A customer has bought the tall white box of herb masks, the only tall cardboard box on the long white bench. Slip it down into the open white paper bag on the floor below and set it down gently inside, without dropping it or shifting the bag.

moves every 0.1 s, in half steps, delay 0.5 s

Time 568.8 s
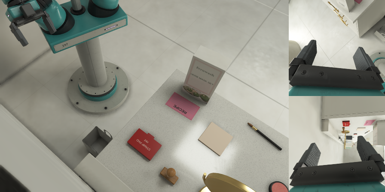C560 R417645387545569444565517574094 L536634459541570442413550498094

hold
R508500499503504497500
R519500500510512491500
R530498501517518486500
R536498501520522483500
R542498501522526482500
R542498501520526483500
R547498502520524483500
R549498501522526482500
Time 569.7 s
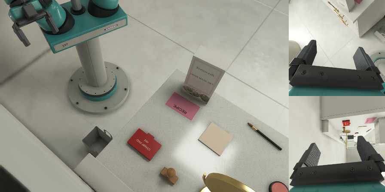C560 R420645387545570445570510570094 L536634459541570442413550498094

R551498502521526481500
R551496502519524481500
R555496501520524483500
R558496502522526482500
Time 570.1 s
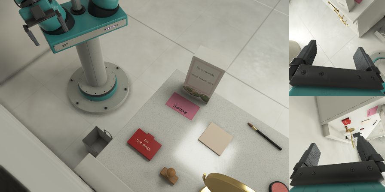C560 R429644387545572447582490556094 L536634459541570442413550498094

R558496502520526483500
R559496502520526483500
R561496501520526483500
R562496503520526483500
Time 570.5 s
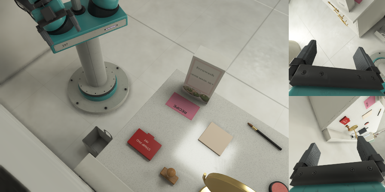C560 R439644388545574450588473539094 L536634459541570442413550498094

R564496502520526483500
R564496502520526483500
R566496502520526483500
R566496502520526483500
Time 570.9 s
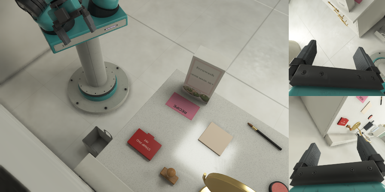C560 R453643388545576454589455513094 L536634459541570442413550498094

R566496502520526483500
R566496502519526481500
R566496502517526482500
R568496501518526484500
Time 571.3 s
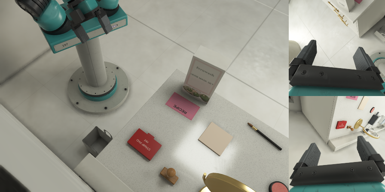C560 R467642389546578456582444487094 L536634459541570442413550498094

R566496502520526483500
R566496502519526481500
R564498502518526484500
R568498501520526483500
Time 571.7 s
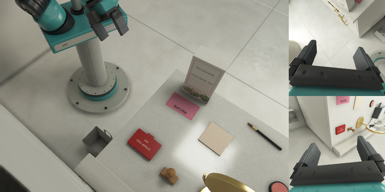C560 R480641389547578458571439466094 L536634459541570442413550498094

R565498500519526481500
R563498500519526481500
R563498500520526483500
R563500498520526483500
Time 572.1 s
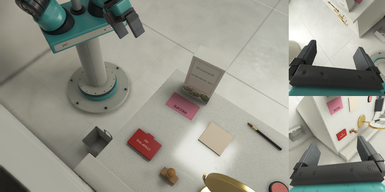C560 R496640389549577460551437442094 L536634459541570442413550498094

R561500499519526481500
R561500499519526481500
R558502498518526484500
R556504498520526483500
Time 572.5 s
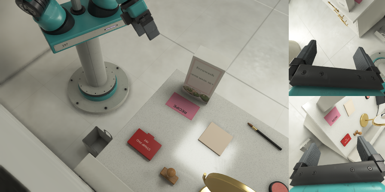C560 R508640390551577462533441426094 L536634459541570442413550498094

R554504499520526483500
R552504498520526483500
R549506496520526483500
R547508495520526483500
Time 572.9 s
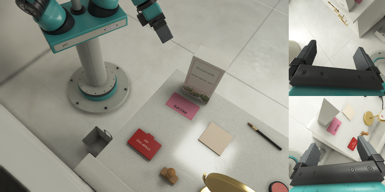C560 R524640389554575463506452412094 L536634459541570442413550498094

R544510494520526483500
R542512493520526485500
R538512494520524485500
R532514494519524487500
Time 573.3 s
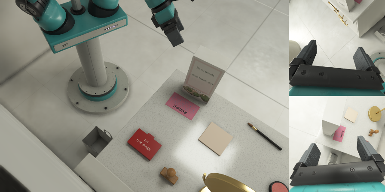C560 R535640389556574463483467407094 L536634459541570442413550498094

R525512492515520489500
R521512493514516491500
R511508494509512495500
R504504499503506497500
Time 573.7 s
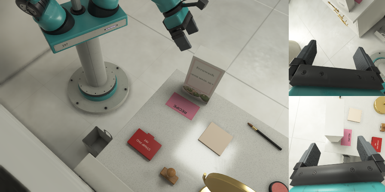C560 R544642388557573463464483408094 L536634459541570442413550498094

R500500500
hold
R500500500500498500495
R510510492
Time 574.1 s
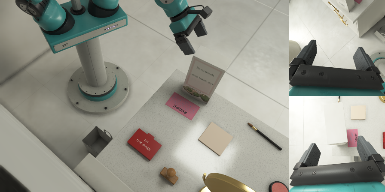C560 R550645386558573464448499415094 L536634459541570442413550498094

R527526479
R539544470501500502495
R541548472
R537544477500500500495
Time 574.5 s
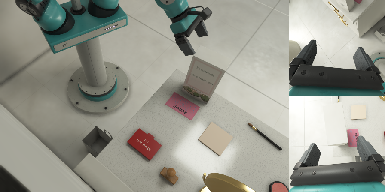C560 R551646386558573464447500415094 L536634459541570442413550498094

R526532483
R515518489499500498495
R505508496
hold
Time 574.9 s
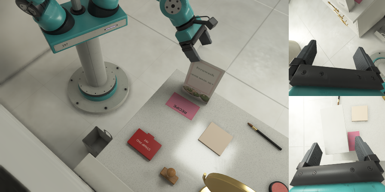C560 R557652381558574464447500415084 L536634459541570442413550498094

R500500500500500500495
hold
R500500500500500500495
hold
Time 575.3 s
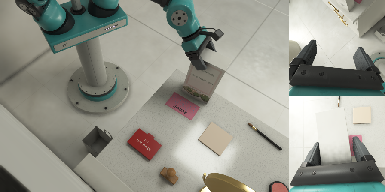C560 R562658378558573464447500415074 L536634459541570442413550498094

R500500500500500500495
hold
R500500500500500500495
hold
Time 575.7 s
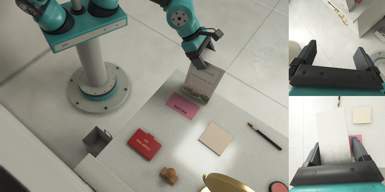C560 R562658378558573464447500415065 L536634459541570442413550498094

R500500500498500501495
R500492500498500501504
R497478499
R491458499500500500500
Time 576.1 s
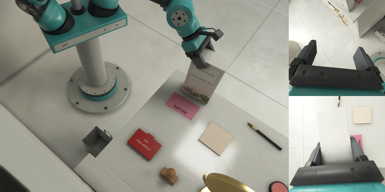C560 R562658378558573464447500415060 L536634459541570442413550498094

R481446500
R470448499
R464456499
R473474500
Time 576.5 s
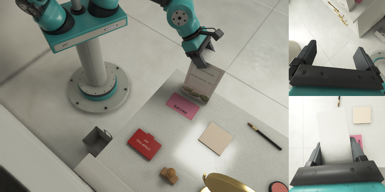C560 R562658378558573464447500415060 L536634459541570442413550498094

R487488500
hold
hold
R496496501
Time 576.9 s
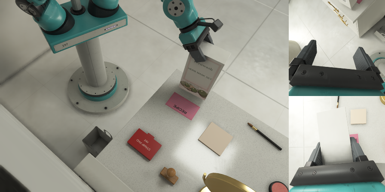C560 R557648378558574464447500415060 L536634459541570442413550498094

R469496502499496498500
R438496503500490500500
R411496504501488502500
R401498507503488501500
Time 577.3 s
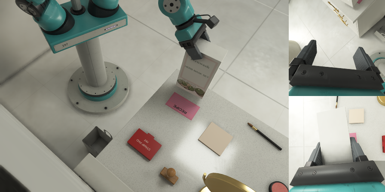C560 R554646378558574464447500415060 L536634459541570442413550498094

R395496507502488499500
R392496506499490498500
R392496506499492498500
R392496506499494498500
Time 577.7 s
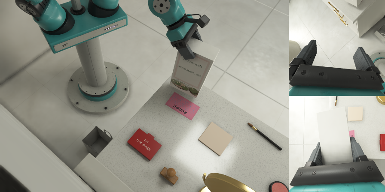C560 R545646379559574467452500413060 L536634459541570442413550498094

R394498505499494498500
R392502506499496498500
R394514505497496497500
R396524505
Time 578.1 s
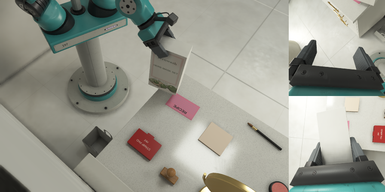C560 R522646380562573472459501409060 L536634459541570442413550498094

R402540503
R410552502500498500500
R421568503
R430578504503500501500
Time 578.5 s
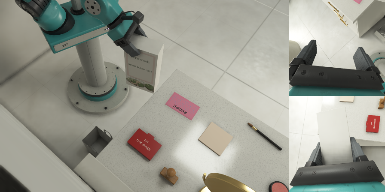C560 R499646381564572474462501407060 L536634459541570442413550498094

R441588505
R449594504503498501500
R455594504
R459598503503500501500
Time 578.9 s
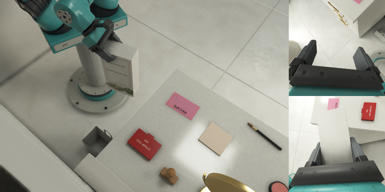C560 R478657382566571475464500407060 L536634459541570442413550498094

R463598504
R465600503
R465600501503502501500
R465600501
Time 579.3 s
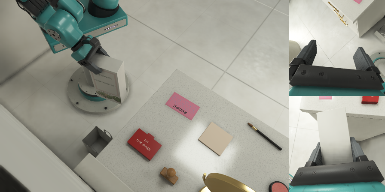C560 R467674382565572476464501407060 L536634459541570442413550498094

R465600503501504502500
R465600503501504502500
R465600501503504501500
R465600501503506501500
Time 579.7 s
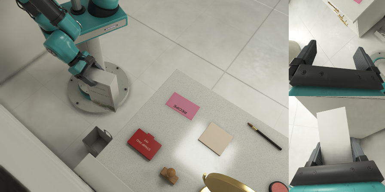C560 R458699383565572476464501407060 L536634459541570442413550498094

R465600503501506502500
R467600502501506502500
R467602502503508501500
R467602502503508501500
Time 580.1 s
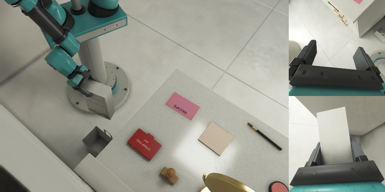C560 R450721383563573475462501408060 L536634459541570442413550498094

R469600502500508500500
R472600503500510500500
R474602504502510499500
R474602504502510499500
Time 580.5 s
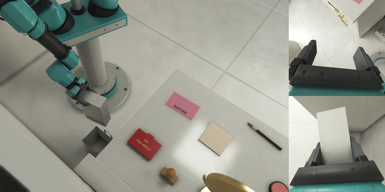C560 R443744383561574472457501410060 L536634459541570442413550498094

R478602503500510500500
R480604504500512500500
R486596502500512500500
R488590502497512499500
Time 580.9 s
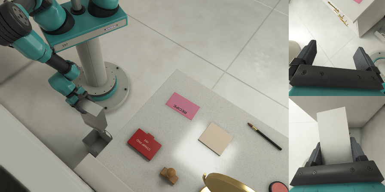C560 R437764383559574468452501412060 L536634459541570442413550498094

R492572502497510499500
R494556502499508498500
R498528501
hold
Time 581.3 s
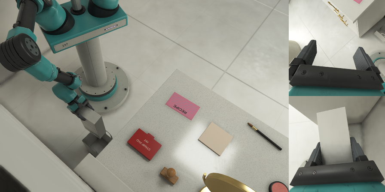C560 R432790383556574463444501417060 L536634459541570442413550498094

hold
hold
hold
R500518500
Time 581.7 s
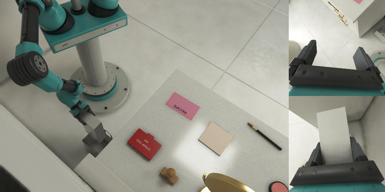C560 R431805383554573458438500421060 L536634459541570442413550498094

R499542498
R500566494
R501580491498502501500
R501588491
R500588494
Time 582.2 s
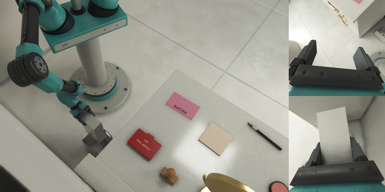C560 R431805383554573458438500421060 L536634459541570442413550498094

R499586498
R498586501
R499586503
R499588503
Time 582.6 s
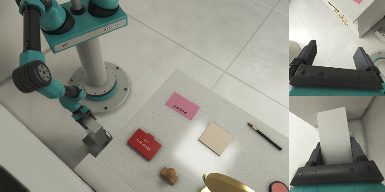C560 R431816382554573458438500421060 L536634459541570442413550498094

R498586501
R498586501
R499584503
R499584503
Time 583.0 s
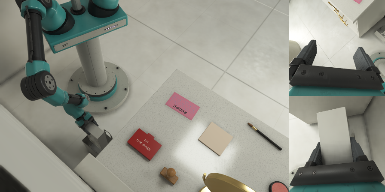C560 R432838381554573457438500422060 L536634459541570442413550498094

R499580503
R499572503
R499558503
R498546501500500500500
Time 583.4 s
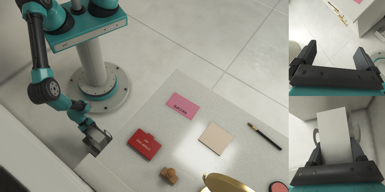C560 R432858380554573457438500422060 L536634459541570442413550498094

R498536501
R500524500
R500516500
R498514501
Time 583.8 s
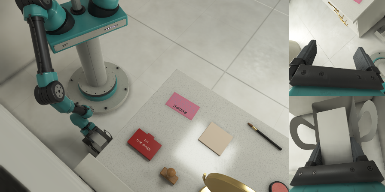C560 R432877381554573457438500422060 L536634459541570442413550498094

hold
R499510504
hold
hold
